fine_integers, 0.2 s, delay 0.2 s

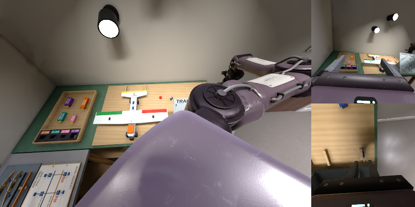R 16 -725 129, 0 0 -100, -77 -64 0, 30. L 448 397 403, 48 -88 -7, -87 -48 10, 110. Base. Head -53 55. Camera 94 -58 728, 34 -46 -82, -80 -60 0
1642,-72548,12861,28440,-13258,-20,3045,44820,39678,40279,16541,-8704,14478,11000,0,0,0,-9299,9578

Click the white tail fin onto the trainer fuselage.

1631,-72594,11133,28442,-13252,-26,3045,44830,39651,40287,16531,-8686,14476,11000,-9,-7,3,-9293,9577
